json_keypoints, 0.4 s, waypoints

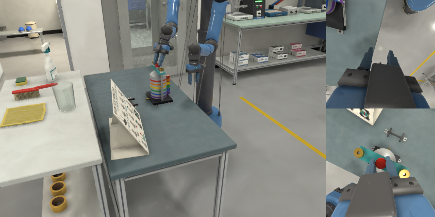R 680 132 250, 50 5 -86, 9 -100 0, 31. L 536 318 123, 0 1 -100, -91 40 0, 44. Base. Camera 1893 1249 822, -66 -58 -48, -65 76 -2
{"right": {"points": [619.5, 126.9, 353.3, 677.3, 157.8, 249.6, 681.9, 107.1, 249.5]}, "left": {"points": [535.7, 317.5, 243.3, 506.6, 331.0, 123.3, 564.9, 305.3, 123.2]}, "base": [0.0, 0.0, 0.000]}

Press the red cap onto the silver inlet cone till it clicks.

{"right": {"points": [622.4, 127.0, 350.9, 678.7, 142.5, 245.6, 680.5, 122.4, 245.5]}, "left": {"points": [540.2, 319.4, 241.1, 510.6, 332.0, 121.2, 568.8, 306.3, 121.1]}, "base": [0.7, 0.4, 0.000]}
